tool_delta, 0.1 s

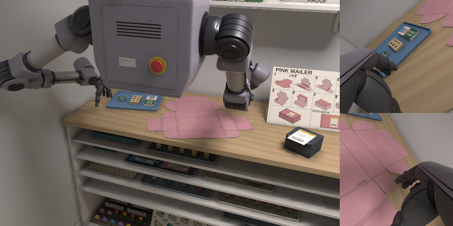R 361 627 1380, -1 100 -3, -39 2 92, 96, tips 15 -12 123, 26 105 124, 5 106 125, -16 106 122, -40 102 103. L -323 593 1345, 0 100 0, -33 0 -94, 96, tips 15 12 123, 26 -105 124, 5 -106 125, -16 -106 122, -40 -102 103. Base. Camera 1593, 0 44 90, 100 -1 0

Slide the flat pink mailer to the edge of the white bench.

R490477498511498501500t500500500i500500500r500500500 L500500500 B500500500
